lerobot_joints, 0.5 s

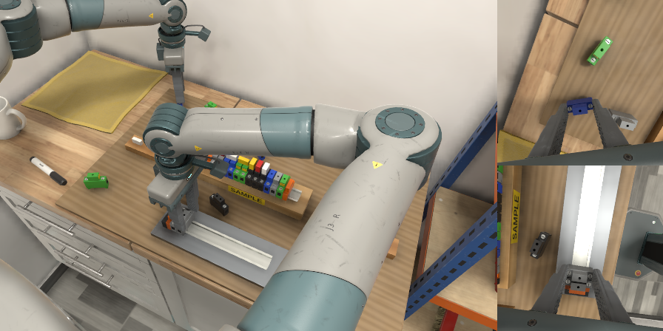R joints 94 10 -100 120 -91 80 16, 421 40 79, 0 0 -100, -100 -7 0, 44. L joints 93 32 -105 62 -81 80 -25, 761 309 68, -1 0 -100, -81 -59 1, 44. Torso joints 729. Base. Camera 120 -258 748, 57 29 -77, 49 -87 4
{"right_j1.pos": 94.3, "right_j2.pos": 10.1, "right_j3.pos": -100.2, "right_j4.pos": 120.2, "right_j5.pos": -91.3, "right_j6.pos": 79.9, "right_j7.pos": 16.0, "right_grip.pos": 34, "left_j1.pos": 93.0, "left_j2.pos": 31.9, "left_j3.pos": -104.8, "left_j4.pos": 61.9, "left_j5.pos": -81.4, "left_j6.pos": 79.8, "left_j7.pos": -24.9, "left_grip.pos": 34, "t1.pos": 729.4, "forward.pos": 0.0, "left.pos": 0.0, "turn_left.pos": 0.0}

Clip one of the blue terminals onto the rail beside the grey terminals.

{"right_j1.pos": 98.2, "right_j2.pos": 13.1, "right_j3.pos": -95.3, "right_j4.pos": 109.5, "right_j5.pos": -83.8, "right_j6.pos": 84.4, "right_j7.pos": -9.5, "right_grip.pos": 34, "left_j1.pos": 92.1, "left_j2.pos": 31.7, "left_j3.pos": -104.8, "left_j4.pos": 61.3, "left_j5.pos": -81.7, "left_j6.pos": 79.0, "left_j7.pos": -25.2, "left_grip.pos": 0, "t1.pos": 729.3, "forward.pos": 0.1, "left.pos": 0.0, "turn_left.pos": 0.0}
